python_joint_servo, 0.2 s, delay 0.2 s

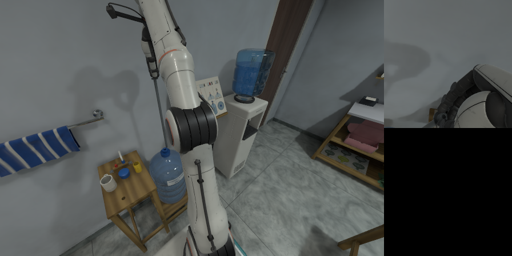R joints 14 17 36 -40 109 -29, 629 -140 545, 0 0 -100, 93 -37 0, 6, tips 22 52 177, 34 82 178, 9 75 178, -15 61 79, -31 59 72. Torso joints 396. Base. Camera 11 103 698, 64 -48 -60, -60 -80 0
arm.servo_j([0.246, 0.302, 0.636, -0.696, 1.901, -0.506])
arm.gripper.move(0.006)
arm.move_thumb(0.022, 0.052, 0.177)
arm.move_index(0.034, 0.082, 0.178)
arm.move_middle(0.009, 0.075, 0.178)
arm.move_ring(-0.015, 0.061, 0.079)
arm.move_little(-0.031, 0.059, 0.072)
torso.move(0.396)
base.move(0.000, 0.000, 0.000)

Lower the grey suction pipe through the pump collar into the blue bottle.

arm.servo_j([0.247, 0.315, 0.619, -0.698, 1.908, -0.510])
arm.gripper.move(0.000)
arm.move_thumb(0.024, 0.061, 0.174)
arm.move_index(0.032, 0.072, 0.175)
arm.move_little(-0.030, 0.058, 0.073)
